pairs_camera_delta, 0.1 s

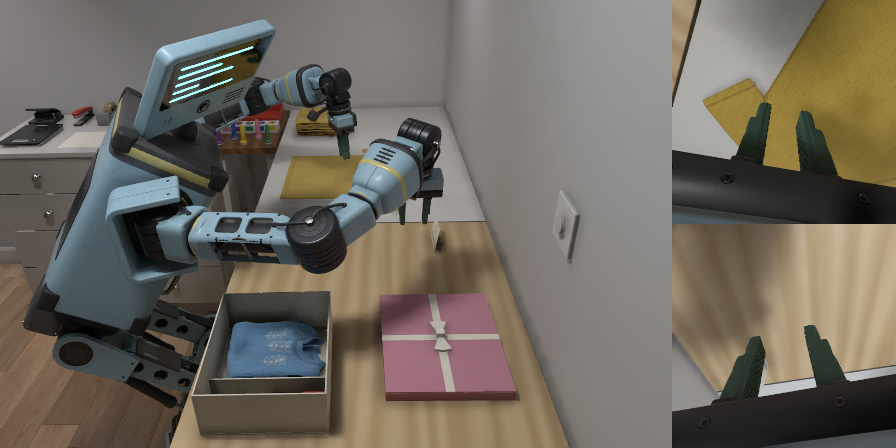R 176 -13 1270, 3 77 64, -100 3 2, 39. L 25 -208 1648, 13 90 43, -27 -38 88, 26. Base. Camera 1581, -4 -87 -50

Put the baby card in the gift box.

R: position x=+25 y=-12 z=+38 rotation rx=+0.8 ry=+0.8 rz=+0.1 | L: position x=+0 y=+0 z=+0 | base forward=+0 left=+0 turn_left=+0.0
